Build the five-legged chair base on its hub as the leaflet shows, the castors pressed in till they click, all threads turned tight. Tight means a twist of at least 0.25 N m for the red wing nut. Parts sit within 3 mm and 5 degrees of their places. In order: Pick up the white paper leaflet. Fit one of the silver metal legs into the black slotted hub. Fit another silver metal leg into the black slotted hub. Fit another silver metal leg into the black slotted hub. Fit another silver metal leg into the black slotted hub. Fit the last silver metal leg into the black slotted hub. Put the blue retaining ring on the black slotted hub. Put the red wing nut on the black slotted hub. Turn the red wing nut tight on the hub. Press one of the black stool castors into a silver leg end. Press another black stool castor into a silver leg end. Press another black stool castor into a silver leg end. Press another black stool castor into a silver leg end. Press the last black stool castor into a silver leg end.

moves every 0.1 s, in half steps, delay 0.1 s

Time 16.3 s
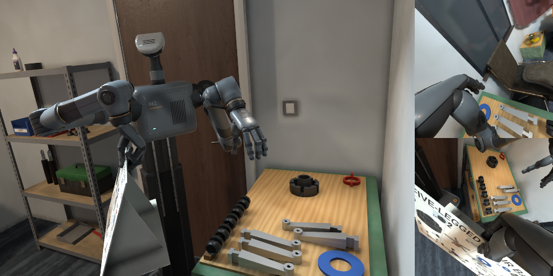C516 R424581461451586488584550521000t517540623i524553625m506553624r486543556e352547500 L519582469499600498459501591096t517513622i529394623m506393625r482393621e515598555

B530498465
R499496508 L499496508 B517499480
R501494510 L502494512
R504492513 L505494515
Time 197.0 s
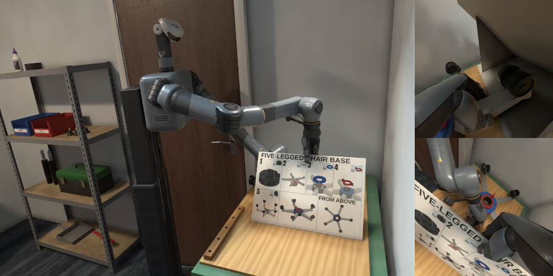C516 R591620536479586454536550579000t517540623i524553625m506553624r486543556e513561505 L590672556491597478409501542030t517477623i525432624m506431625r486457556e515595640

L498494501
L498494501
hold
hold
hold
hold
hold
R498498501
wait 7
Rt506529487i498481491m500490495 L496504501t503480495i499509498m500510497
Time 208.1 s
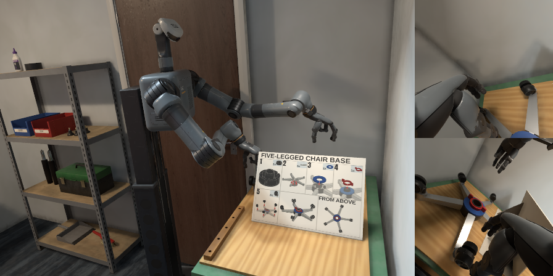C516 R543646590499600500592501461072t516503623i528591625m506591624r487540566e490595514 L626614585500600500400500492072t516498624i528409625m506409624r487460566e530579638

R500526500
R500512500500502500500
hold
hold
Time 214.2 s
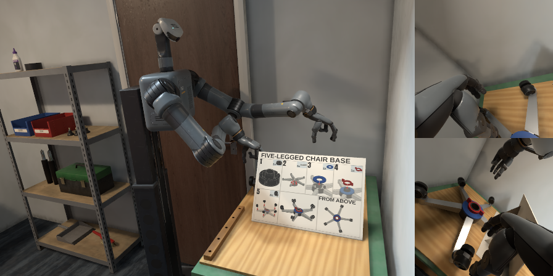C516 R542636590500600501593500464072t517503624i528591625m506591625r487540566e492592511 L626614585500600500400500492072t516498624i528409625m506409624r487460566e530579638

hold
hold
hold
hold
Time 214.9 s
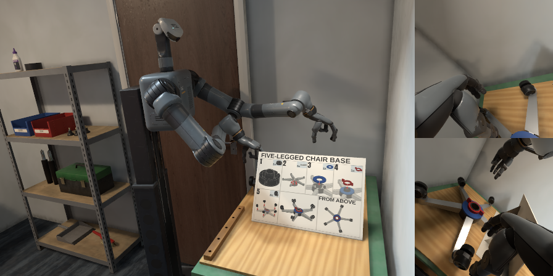C516 R542636590500600501593500464072t517503624i528591625m506591625r487540566e492592511 L626614585500600500400500492072t516498624i528409625m506409624r487460566e530579638

done
